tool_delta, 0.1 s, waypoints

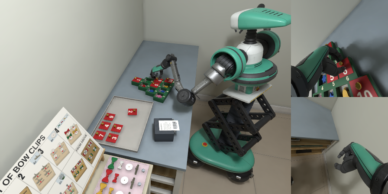R 765 623 1585, 0 100 0, -59 0 80, 10, tips 15 29 124, 15 65 126, 6 44 74, -10 40 66, -22 39 59. L 86 873 1274, -1 100 -2, 92 0 -38, 24, tips 15 -27 125, 24 -66 125, 6 -66 126, -10 -39 63, -22 -40 57. Base. Camera 928, 0 64 77, 100 0 0

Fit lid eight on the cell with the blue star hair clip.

R500500499500501499499t500500500i500500500m500500500r500500499l500500499 L500500496498500500501t500500500i500501500m500500500r500500503l501500501 B500500500
